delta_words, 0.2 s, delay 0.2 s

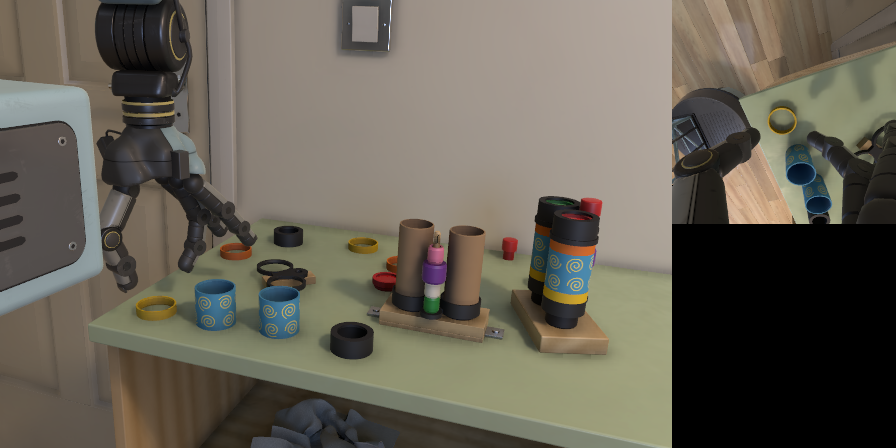R -215 296 753, 1 100 -1, 65 0 76, 63, tips 0 -44 176, 30 125 157, 0 42 178, -30 125 156. Camera 1144, 1 30 95, 100 -3 0

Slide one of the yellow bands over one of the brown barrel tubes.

R left 3 down 13 tipaway 0 open 1t500500500i500500501m500500500r500500500
